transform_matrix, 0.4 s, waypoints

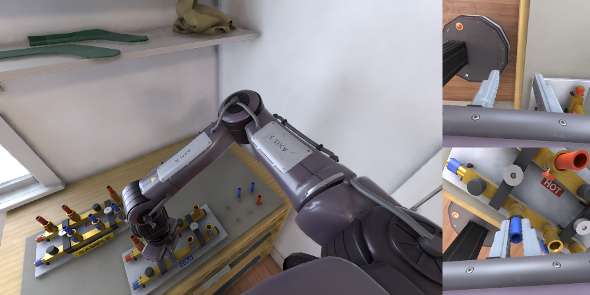R 393 -30 129, 1 0 -100, 64 -77 0, 14. L 307 197 183, 0 0 -100, 100 -4 0, 46. Base. Camera 121 -47 763, 61 -43 -67, -57 -82 0
right matrix: 0.768 0.640 0.006 0.393 0.640 -0.768 0.000 -0.030 0.005 0.004 -1.000 0.129; gripper: 0.014
left matrix: 0.038 0.999 0.000 0.307 0.999 -0.038 -0.004 0.197 -0.004 0.000 -1.000 0.183; gripper: 0.046
base: 0.000 0.000 0.000

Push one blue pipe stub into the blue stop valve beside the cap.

right matrix: 0.769 0.639 -0.001 0.393 0.639 -0.769 -0.003 -0.030 -0.003 0.001 -1.000 0.135; gripper: 0.000
left matrix: 0.038 0.999 0.000 0.309 0.999 -0.038 -0.004 0.198 -0.004 0.000 -1.000 0.183
